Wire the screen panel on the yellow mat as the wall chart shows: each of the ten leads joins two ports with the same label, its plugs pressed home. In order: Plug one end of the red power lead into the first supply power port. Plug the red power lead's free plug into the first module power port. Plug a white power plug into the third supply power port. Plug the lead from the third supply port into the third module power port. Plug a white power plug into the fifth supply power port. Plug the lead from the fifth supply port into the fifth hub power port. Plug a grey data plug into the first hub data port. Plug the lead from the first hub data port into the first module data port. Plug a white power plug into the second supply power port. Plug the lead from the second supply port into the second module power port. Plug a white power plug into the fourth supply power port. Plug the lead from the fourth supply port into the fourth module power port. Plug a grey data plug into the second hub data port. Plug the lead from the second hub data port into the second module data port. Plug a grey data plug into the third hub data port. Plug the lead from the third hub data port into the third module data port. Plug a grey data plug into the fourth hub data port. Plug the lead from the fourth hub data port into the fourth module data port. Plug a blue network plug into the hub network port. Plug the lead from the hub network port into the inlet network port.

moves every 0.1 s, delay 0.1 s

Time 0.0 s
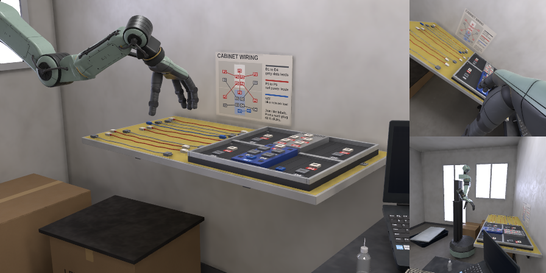C514 R475570627500600500569500573115t519487648i527625649m505626650r484626645e388541641

hold
Rm500498500
Ri497500500m500477498r500488501
Ri495500500m501448482r500451492
Ri493500499m502436455r502430465
Rm502455450r503441438
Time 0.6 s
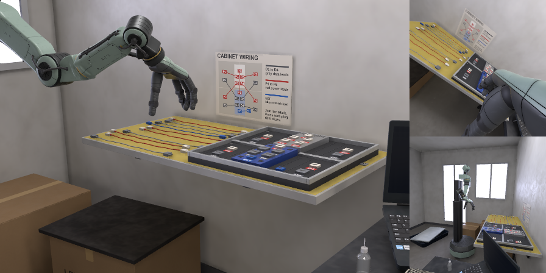C514 R475570627500600500569500573111t519487648i526625649m505610649r484618646e388541641

Rm502481465r503473446
Rr501495471
Rm500498492r500500491
Rm500500494
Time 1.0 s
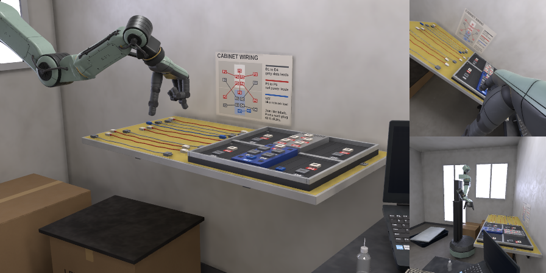C514 R475570627500600500569500573081t520487647i520621650m508553596r486548584e388541641

Rm500500496r500500499 B500500499
B501500496
B502500491
B504500486
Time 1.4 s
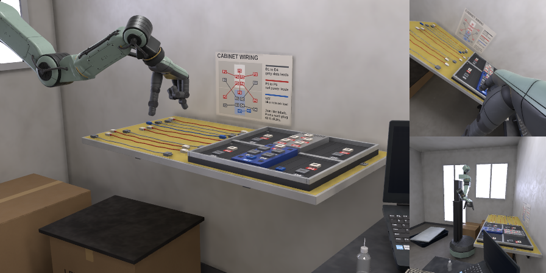C514 R475570627500600500569500573080t520487647i520621650m508553590r487548580e388541641

R500500500 B505500482
B506500478
R500500499 B506500473
B507500469
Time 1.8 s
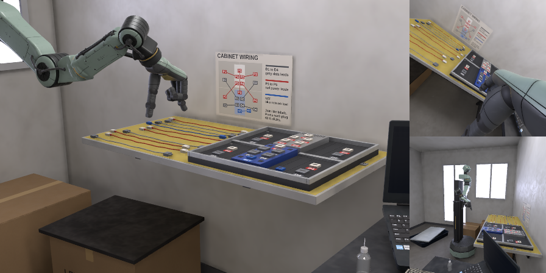C514 R474570619500600500573500569080t520487647i520621650m508553590r487548580e388541638

B509500466
B510500462
B510500458
B511499455
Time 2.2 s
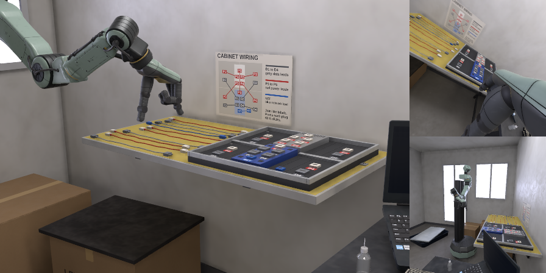C514 R471570603500600500579500561080t520487647i520621650m508553590r487548580e387541632

B513499451
R499500499 B513499449
B514499446
B515499443
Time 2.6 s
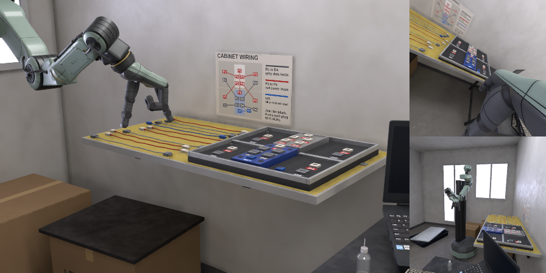C514 R463570582500600500588500548080t520487647i520621650m508553590r487548580e384541623

B515499441
B515499439
B516499436
B517499434
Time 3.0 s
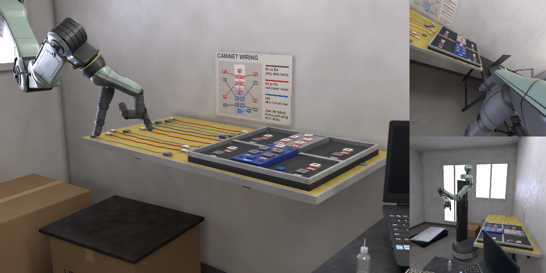C514 R450570559500600500595500532080t520487647i520621650m508553590r487548580e380541613

B517499433
R500500500 B517499432
B517499431
B518499431
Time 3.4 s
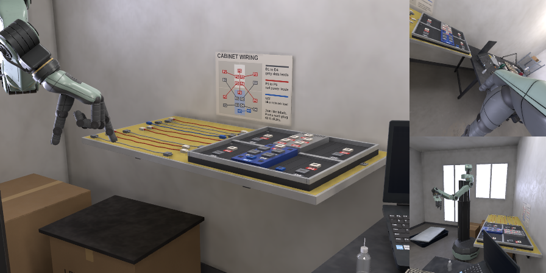C514 R430570535500600500599500511080t520487647i520621650m508553590r487548580e372541603

B518499430
B518499430
B518499430
B518499430
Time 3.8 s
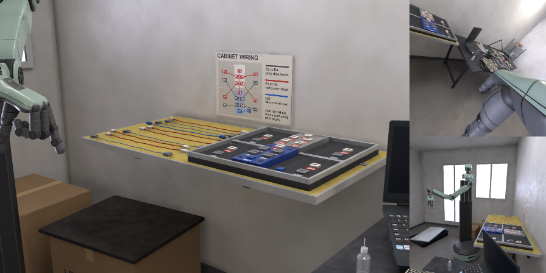C514 R407570518500600500600500492081t520487647i520621650m508553590r487548580e362541594

B517499431
B517499432
B517499433
B517499435
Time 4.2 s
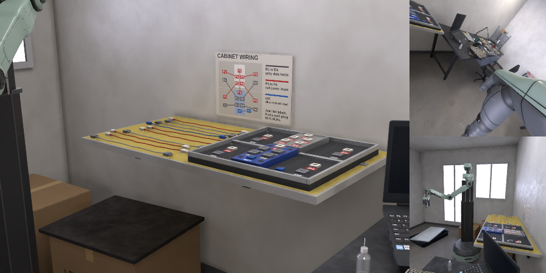C514 R379570504500600500596500471080t520487647i520621650m508553590r487548580e351541588

B516499437
B515499439
B515499441
B515499443
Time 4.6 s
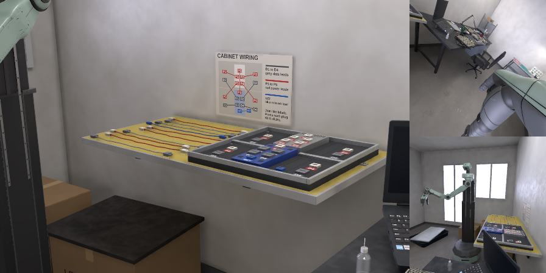C514 R350570497500600500588500453081t520487647i520621650m508553590r487548580e340541585

B514499446
B513499449
B512499453
B511499456
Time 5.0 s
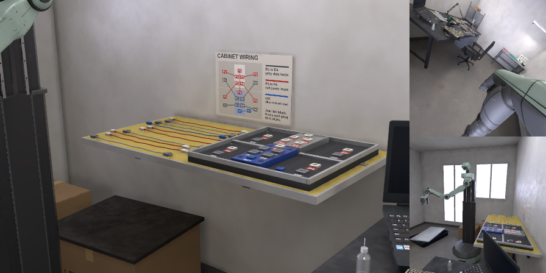C514 R322570495500600500577500437081t520487647i520621650m508553589r487548580e330541583

R501499501 B510499460
B509499464
R501500500 B508499467
B507499471
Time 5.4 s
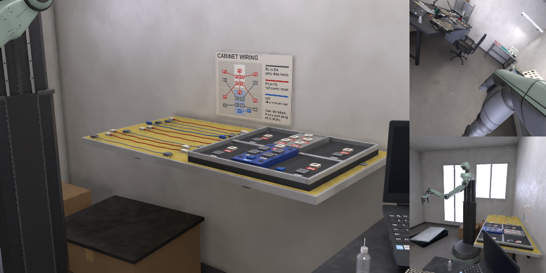C514 R303570497500600500569500427081t520487647i520621650m508553589r487548580e322541584

B506499475
B506499479
R501499500 B505499483
B503499488
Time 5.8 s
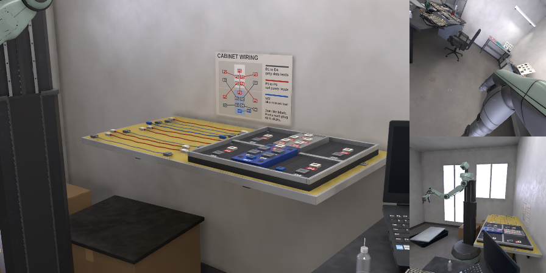C514 R291570500500600500563500422081t520487647i520621650m508553589r487548580e318541584

B501499493
hold
B502499501
B507499507
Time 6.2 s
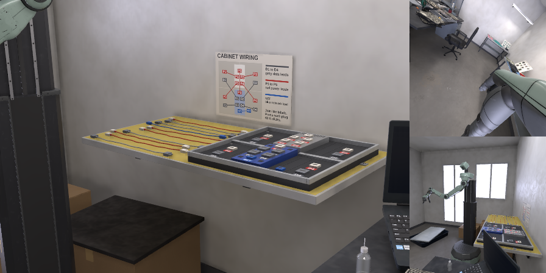C514 R288570500500600500561500421081t520487647i520621650m508553589r487548580e316541585

B512499515
B517500524
R503501498 B522500532
R503500499 B526500538
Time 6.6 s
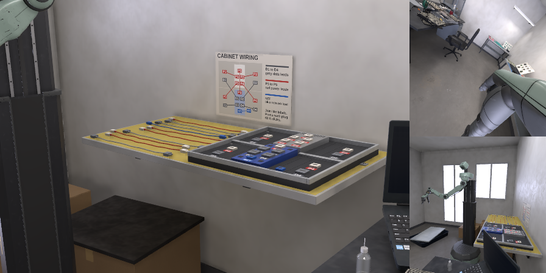C514 R296570495500600500563500423081t520487647i520621650m508553589r487548580e322541580

R502500499 B531501544
B535501551
B539502556
B543503561
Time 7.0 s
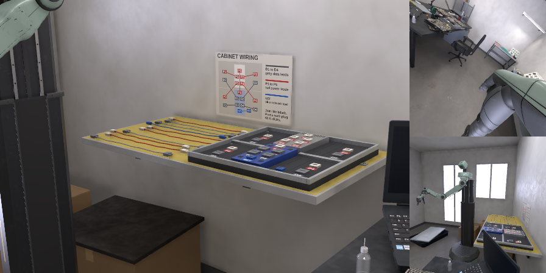C514 R324570479500600500571500430081t520487647i520621650m508553589r487548580e340541566

R503499500 B547503563
B549503564
B551504568
B553504570
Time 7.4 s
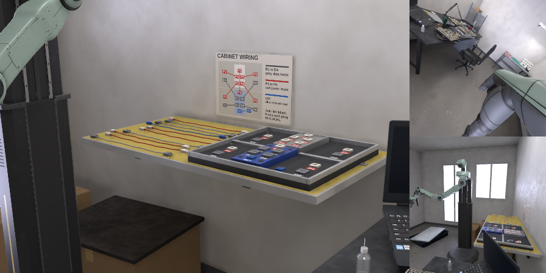C514 R365570463500600500581500442081t520487647i520621650m508553589r487548580e372542549

B554505570
B554505570
B555505568
B555505566
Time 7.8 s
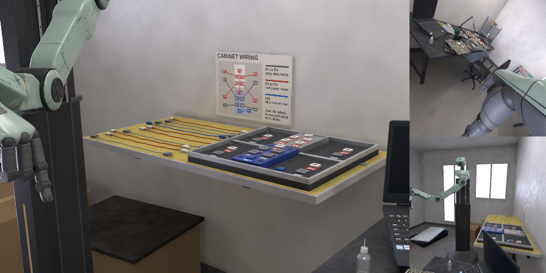C514 R432570451500600500593500463081t520487647i520621650m508553589r487548580e412542538

B554504565
B552504562
B551504561
B549504558
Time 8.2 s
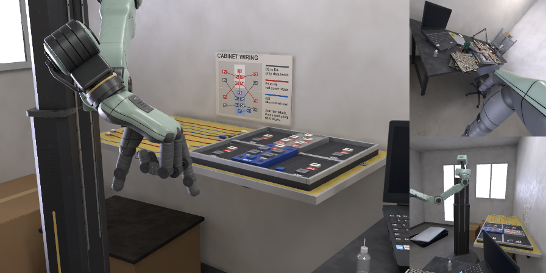C514 R490570453500600500599500483081t520487647i520621650m508553589r487548580e454541534

B545503553
B542503549
R497499500 B539503546
B535503542
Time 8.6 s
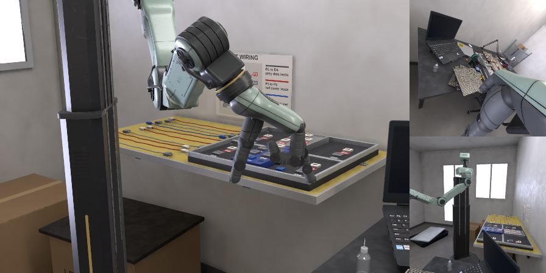C514 R539570465500600500600500500081t520487647i520621650m508553589r487548580e489542538

B530502535
B525502528
B521502523
B516502518
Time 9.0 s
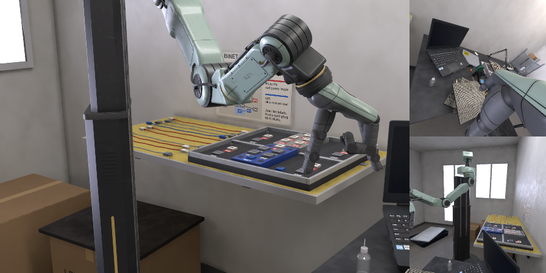C514 R568570477500600500599500511081t520487647i520621650m508553589r487548580e512541545

R497500499 B511501511
B505501505
hold
hold
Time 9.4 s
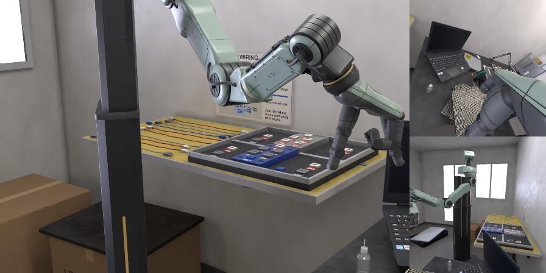C514 R581570483500600500599500516081t520487647i520621650m508553589r487548580e520541547

R499499500
hold
hold
hold
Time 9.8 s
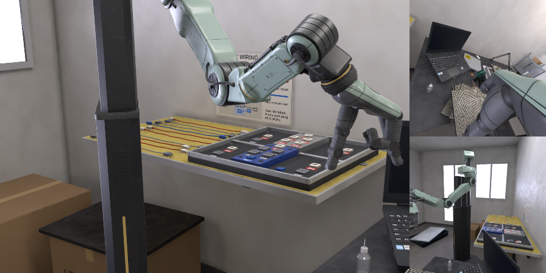C514 R581570483500600500599500516081t520487647i520621650m508553589r487548580e520541547

hold
hold
R502499504t500503501i500497500 B500500500
R506498509t500507501i500494500
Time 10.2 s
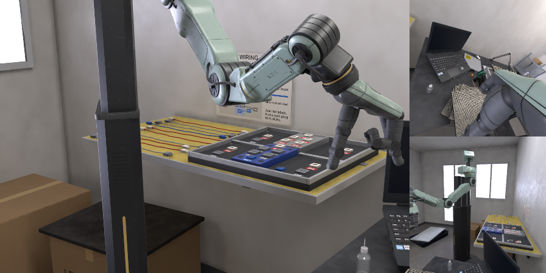C514 R581570483500600500599500516081t520487647i520621650m508553589r487548580e520541547

R512497516499499499500t500510501i500492500
R516495523498498499500t500510500i500494499
R521493533497498499500t500510500i500493499
R525490541497498498500t500510500i500492500
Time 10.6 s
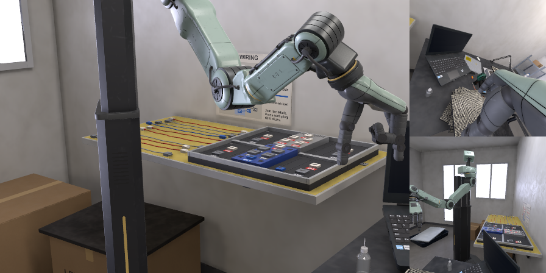C514 R585569488501600499598499517067t520496649i520612650m508553589r487548580e522545551

R526490546497498498500t500511500i500490500
R525490547497497499500t500511500i500489500
R523491548498497499500t500511500i500489500
R522491548498497498500t500510500i500489500
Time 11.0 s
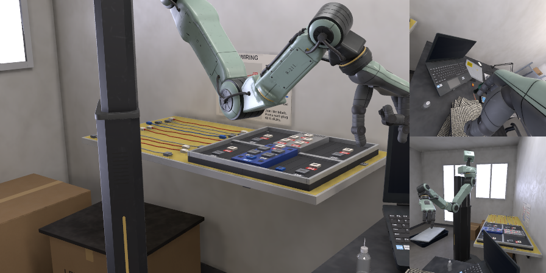C514 R596565506503600493598498520049t520509649i520601650m508553589r487548580e527553562

R520491549497497498500t500510500i500490500
R518491550497497498500t500509500i500489500
R517492552498497498500t500510500i500495500
R515492552498497498500t500509500i500494500
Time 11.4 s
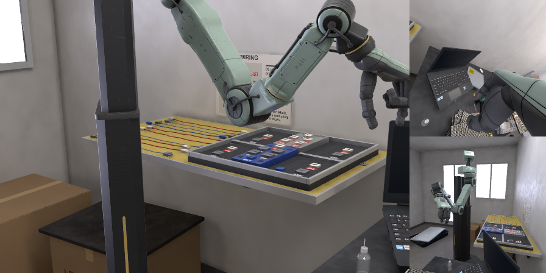C514 R606560530507599488597496525027t520523649i520586650m508552589r487548580e531560574

R513492552497497498500t500507499i501489498m500500499r500500499
R512493552497497498500t500499500i500498500m500500501r500501500
R511494553497497498500t500501500i500501500m500500501
R509494553497497498500t501508498i501494498m500500499r500500499
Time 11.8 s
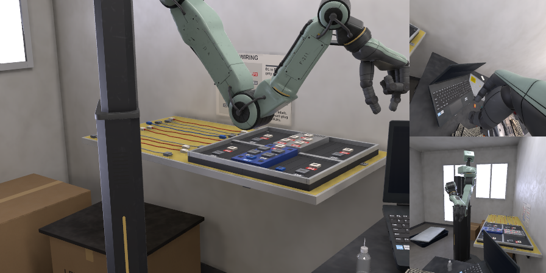C514 R612556553511598483595495529014t520531648i521577649m508552589r486548579e534565586

R507495553496497498500t502521495i503480494m500499496r500500496
R506496553496497498500t499500500i500501500m499500500r500499500
R504498555497497498500i498510503m500500502r500500502
R503498555497496498500t499489503
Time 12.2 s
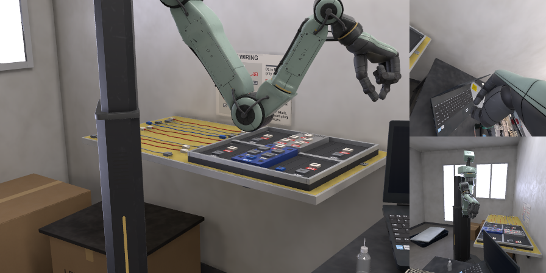C514 R615554574514596478594494533000t521543646i522566646m508552587r487549577e536569599

R502499554496496497500
R501500554496497497500
R499500554496497498500
R498501555496496498500
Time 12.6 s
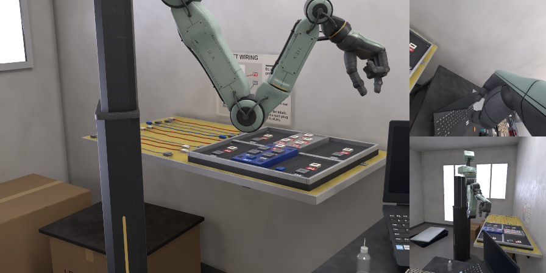C514 R617553601520594472592492539014t519532649i520579650m508552590r486549580e535573612

R497501555496496498500
R496501554496496498500
R495500554496496497500
R494500554496497497500
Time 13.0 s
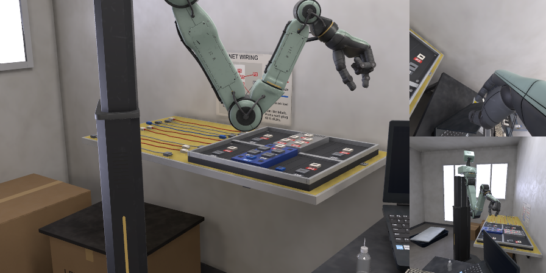C514 R616554622524591467590492543014t520532649i520579650m508552590r486549580e532575625

R493501554496497498500
R493502554496496498500
R493502554496496497500
R491502554496496497500
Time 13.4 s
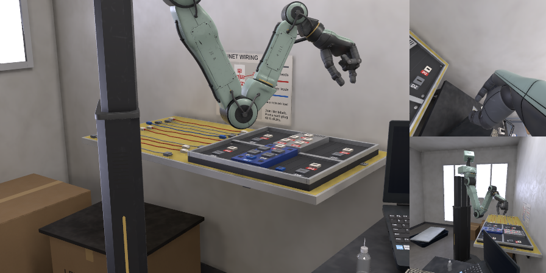C514 R613554649530588462587492549014t520532649i520579650m508552590r486549580e527576638

R490502553496496497500
R489502553496496498500
R488502553496496498500
R488502553496497497500
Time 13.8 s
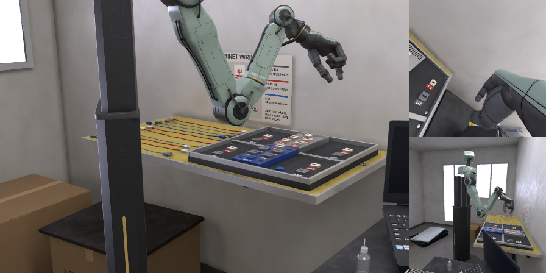C514 R609555673535583458584492554014t520532649i520579650m508552590r486549580e523576648

R487503552496497498500
R485503552496496498500
R484503552497496498500
R482504552497497498500
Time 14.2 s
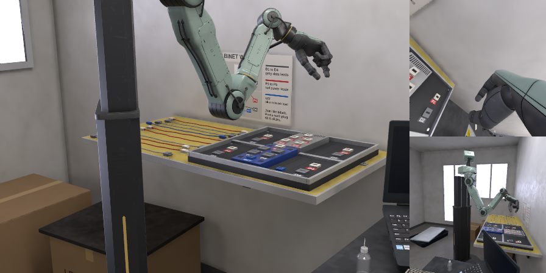C514 R603555696540579454581493559014t520532649i520579650m508552590r486549580e519574659

R481503551497497497500
R480503550496496497500
R479503549496496498500
R477504549497497499500
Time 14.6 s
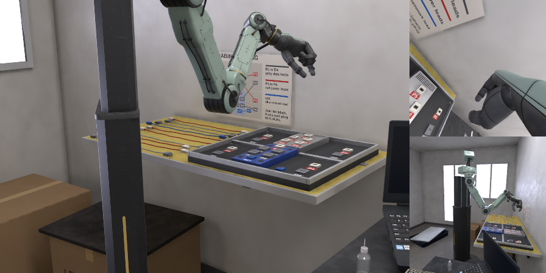C514 R595557719546574451578494563014t520532649i520580650m508552590r486549580e514570670

R476504548497497498500
R475504547497497498500
R473503546497497498500
R473503543497497498500
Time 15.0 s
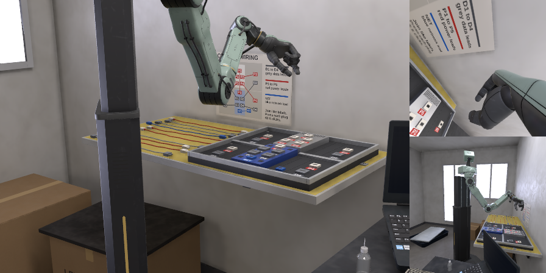C514 R584558740550570449575495566014t520532649i520580650m508552590r486549580e509565681

R476503536498497499500
R481502528499497499500
R488502518
R493501509500499500500
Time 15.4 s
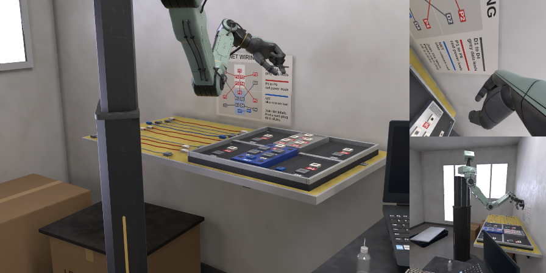C514 R574559757554566448572496569014t520532649i520580650m508552590r486549580e504560690

R496500504
hold
hold
hold
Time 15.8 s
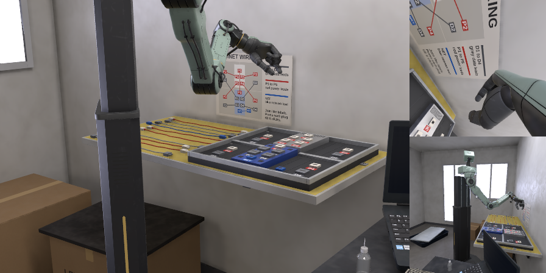C514 R572560759554566448572496570014t520532649i520580650m508552590r486549580e503558691

hold
hold
R501500499
hold
hold
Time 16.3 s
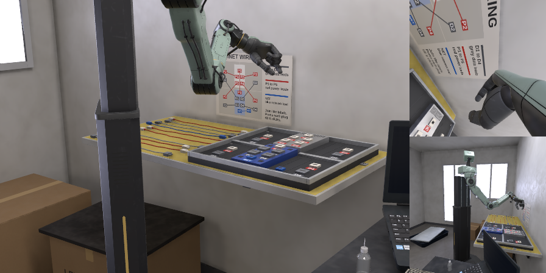C514 R572560759554566448572496570014t520532649i520580650m508552590r486549580e503559691

hold
R500501500
R500505500e500505501
R500511500e500511501
R500517500e500517501
R500521500e500520500
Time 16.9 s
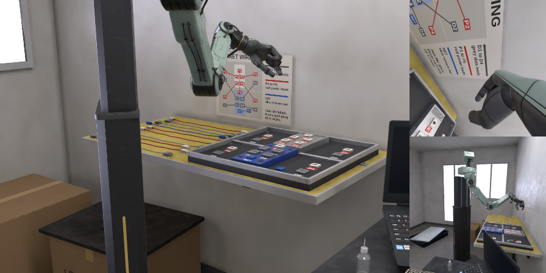C514 R572562759554566448572496570014t520532649i520580650m508552590r486549580e503561691

R500526500e500522499
R500525500e500522499
R500521499e500521500
R500519499e500520500
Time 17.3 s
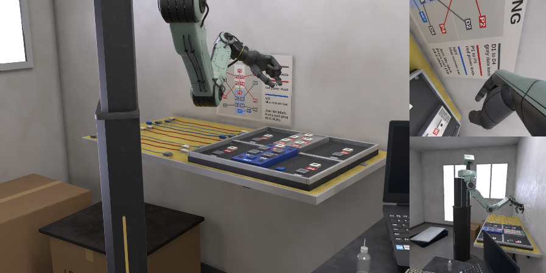C514 R572572759554566448572496570014t520532649i520580650m508552590r486549580e503571691

R500520500e500519500
R500519500e500519501
R500519500e500520501
R500520500e500520501
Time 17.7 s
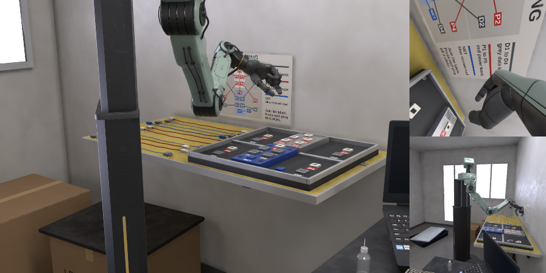C514 R572581759554566448572496570014t520532649i520580650m508552590r486549580e503579690

R500520500e500520500
R500520499e500520500
R500519499e500519500
R500518500e500518501
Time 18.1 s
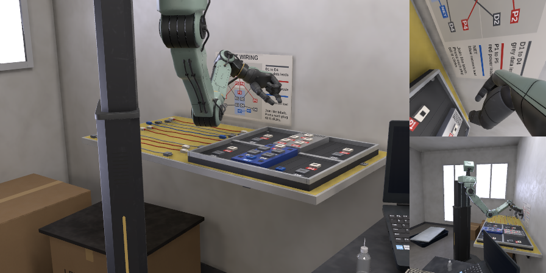C514 R572591759554566448572496570014t520532649i520580650m508552590r486549580e503589690

R500518500e500518501
R500519500e500519501
R500519500e500520501
R500517500e500519502
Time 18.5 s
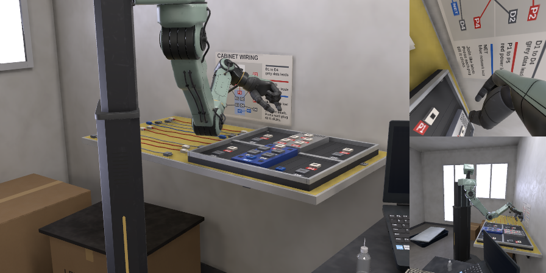C514 R572599759554566448572496570014t520532649i520580650m508552590r486549580e503597690

R500512500e501516503
Re500509502
R500501499
hold
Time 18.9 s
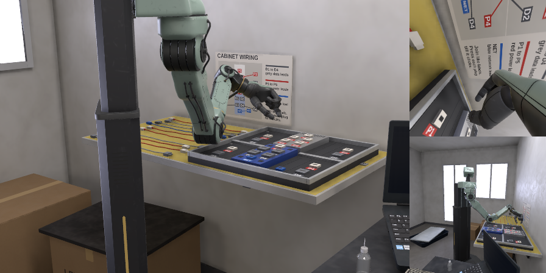C514 R572605759554566448572496570014t520532649i520580650m508552590r486549580e503604691

hold
hold
R497496504
R493491507
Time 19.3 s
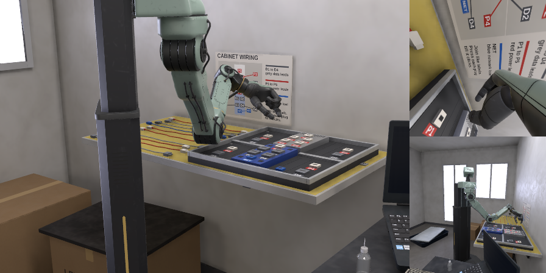C514 R572605759554566448572496570014t520532649i520580650m508552590r486549580e503604691

R490484509
R487480512499500500500
R480487520
R472500528498499499500
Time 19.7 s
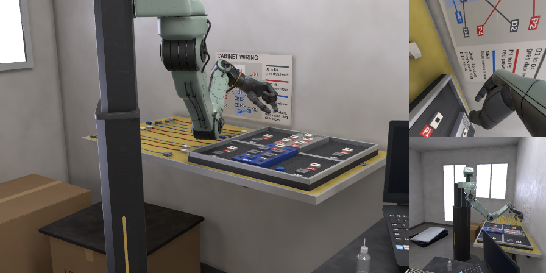C514 R569600762554566448572496570014t520532649i520580650m508552590r486549580e502599696

R467510533497498498500
R467515534497498498500
R467518533497497499500
R468519531497497499500
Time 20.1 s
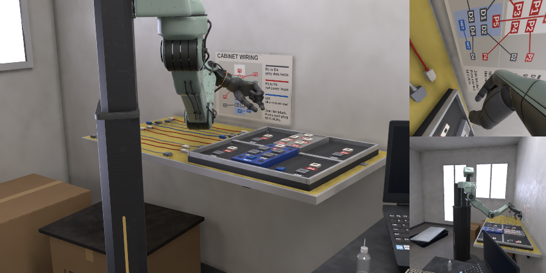C514 R554601777557562446570498571014t520532649i520580650m508552590r486549580e495592704

R472518527498498499500
R477516523499498499500
R480516521499498500500
R485520516499498500500
